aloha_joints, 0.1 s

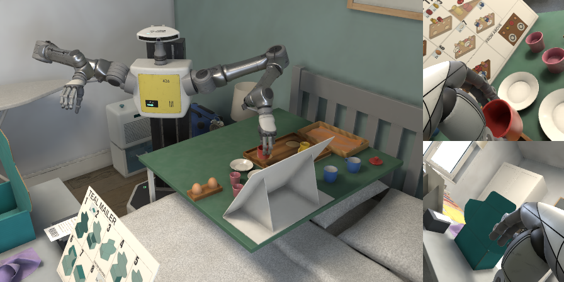R joints 144 109 -117 144 -128 61 -102, 497 -302 262, 58 -1 -81, 81 -2 58, 69, tips 12 8 134, 25 94 136, 7 93 135, -11 94 131. L joints 65 115 -78 128 66 -46 62, 513 538 102, 0 0 -100, -96 -27 0, 49, tips 13 -16 134, 25 -81 135, 7 -81 135, -11 -47 60. Torso joints 555. Base. Camera 2108 469 978, -88 -9 -47, -10 100 -1
[1.138, 2.002, -1.359, 2.237, 1.153, -0.807, 1.079, 0.48, 0.013, -0.016, 0.134, 0.025, -0.081, 0.135, 0.007, -0.081, 0.135, -0.011, -0.047, 0.060, 2.511, 1.895, -2.049, 2.513, -2.238, 1.062, -1.776, 0.67, 0.012, 0.008, 0.134, 0.025, 0.094, 0.136, 0.007, 0.093, 0.135, -0.011, 0.094, 0.131, 0.555, 0.000, 0.000, 0.000]

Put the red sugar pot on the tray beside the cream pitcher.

[1.192, 2.045, -1.448, 2.201, 1.171, -0.759, 1.027, 0.33, 0.014, -0.028, 0.132, 0.025, -0.076, 0.135, 0.007, -0.074, 0.133, -0.011, -0.047, 0.060, 2.512, 1.895, -2.049, 2.512, -2.237, 1.062, -1.777, 0.67, 0.012, 0.009, 0.134, 0.025, 0.094, 0.136, 0.007, 0.094, 0.136, -0.011, 0.094, 0.131, 0.554, 0.000, 0.000, 0.000]
